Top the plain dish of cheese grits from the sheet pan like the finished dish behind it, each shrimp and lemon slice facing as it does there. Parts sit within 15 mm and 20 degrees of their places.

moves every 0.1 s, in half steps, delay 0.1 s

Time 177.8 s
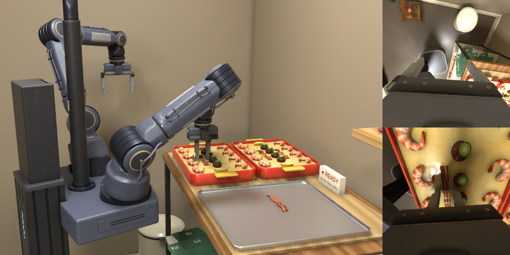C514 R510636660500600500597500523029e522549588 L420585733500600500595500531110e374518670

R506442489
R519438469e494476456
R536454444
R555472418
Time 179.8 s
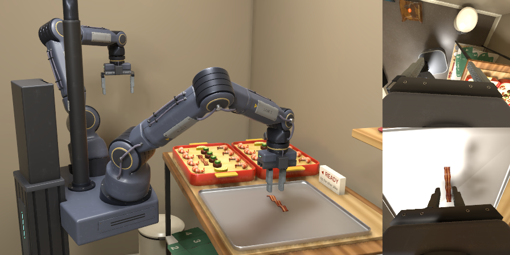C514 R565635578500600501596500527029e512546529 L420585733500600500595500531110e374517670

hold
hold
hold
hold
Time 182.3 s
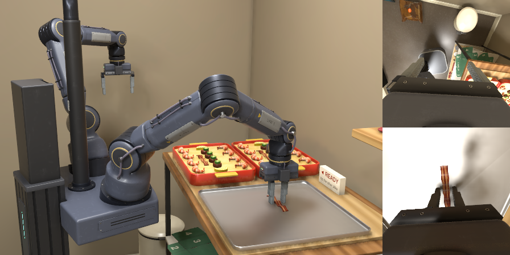C514 R566643578500600500597500525029e515549530 L420585733500600500595500531110e374518670

hold
hold
hold
R497474501
R496450507
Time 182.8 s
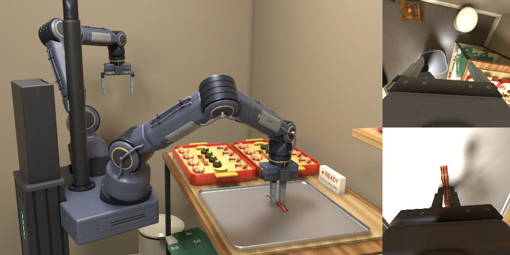C514 R566643578500600500597500525016e515549530 L420585733500600500595500531110e374518670

R487444529
R475454552
R463462578e503486529
R455468594500502500500e510492537
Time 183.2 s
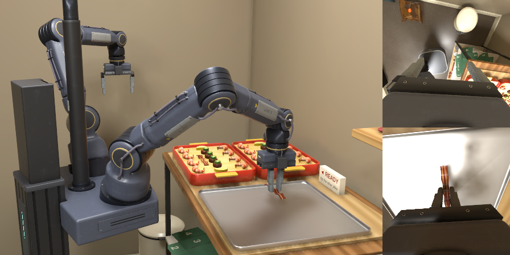C514 R564634583500600500597500525016e513544532 L420585733500600500595500531110e374518670

R451474601e517494545
R450476603e520496551
R452480604e525500556
R451486605e525506560
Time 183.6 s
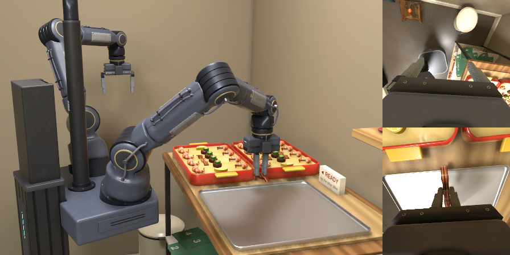C514 R555628603500600500597500524016e515543541 L420585733500600500595500531110e374518670

R452488604e525508565
R454490600e523510568
R452490604e523512576
R452494604e521516581
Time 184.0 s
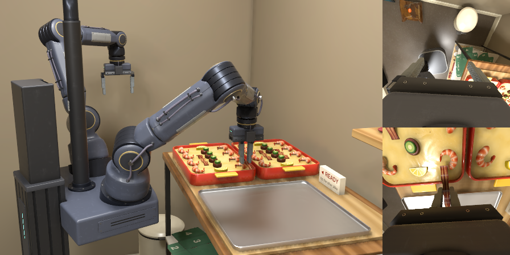C514 R545626625500600500597500524016e520544555 L420585733500600500595500531110e374518670

R452498604500502500500e516518585
R453502602e512520590
R455506598e506522587
R457510590e502522582
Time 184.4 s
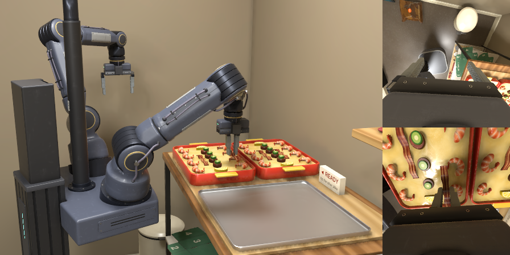C514 R535625647500600499597500523016e524548572 L420585733500600500595500531110e374518670

R464516572e500522568
R475520552
R487530529
R493538512
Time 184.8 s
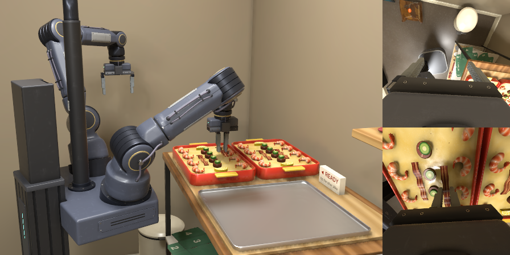C514 R528629663500600499597500523016e524552587 L420585733500600500595500531110e374518670

R499532502
R499520497
R499508497
R499502497
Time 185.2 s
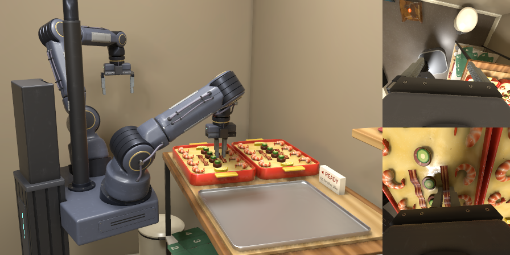C514 R527635665500600500597500523016e525555590 L420585733500600500595500531110e374518670

R499500497
hold
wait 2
R500498496
hold
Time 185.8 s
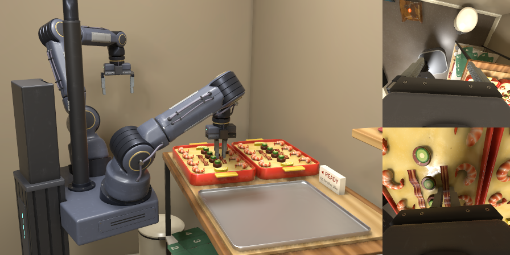C514 R527636665500600500597500523016e525555590 L420585733500600500595500531110e374518670

hold
hold
R499498497500500500513
hold
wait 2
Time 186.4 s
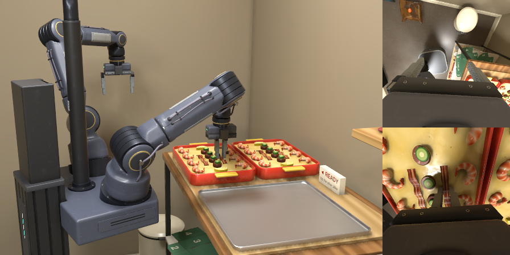C514 R528636664500600500597500523017e525555589 L420585733500600500595500531110e374518670

hold
hold
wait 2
R499474497
R499448497
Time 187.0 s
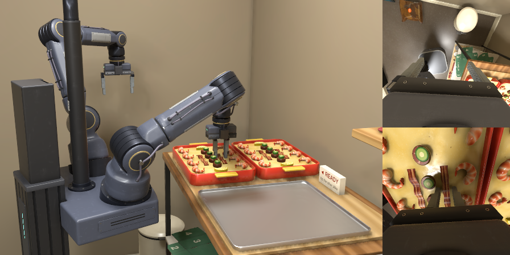C514 R528635664500600500597500523029e525555589 L420585733500600500595500531110e374518670

R493418492e487470482
R488404485
R479396471
R472396463
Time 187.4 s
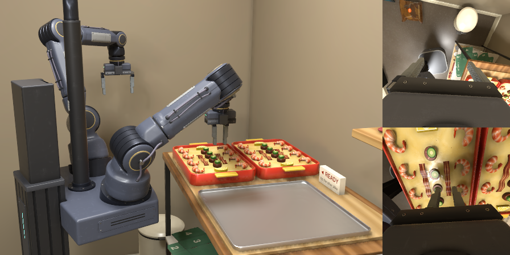C514 R526618663500600500597500523029e522549586 L420585733500600500595500531110e374518670

R469404456
R472420458
R477440467e481474467
R483462477e491486479
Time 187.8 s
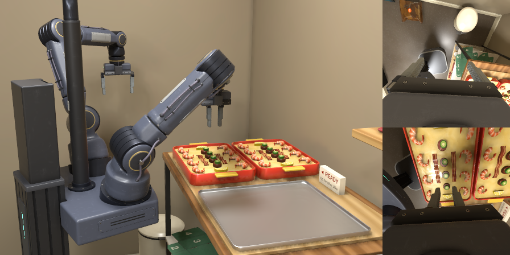C514 R520600654500600500597500523029e515538577 L420585733500600500595500531110e374518670

R490480488e495494488
hold
R499500497
hold
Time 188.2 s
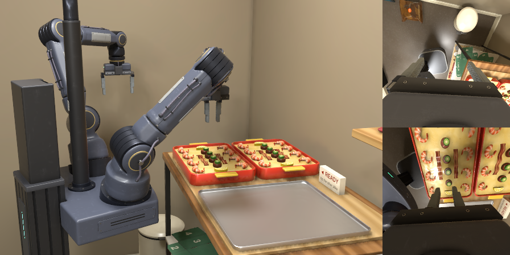C514 R519596653500600500597500523029e514536574 L420585733500600500595500531110e374518670

hold
hold
hold
hold
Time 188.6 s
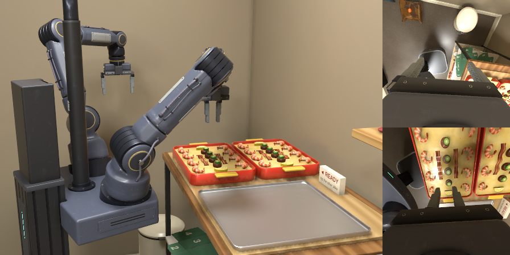C514 R519597652500600500597500523029e514536574 L420585733500600500595500531110e374518670

hold
hold
hold
hold
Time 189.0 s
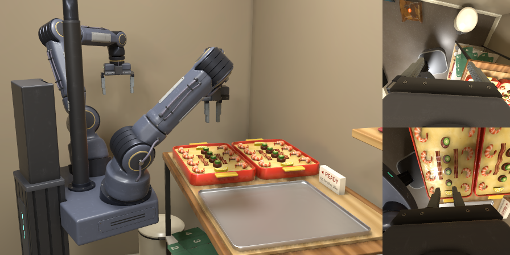C514 R519597652500600500597500523029e514536574 L420585733500600500595500531110e374518670

done
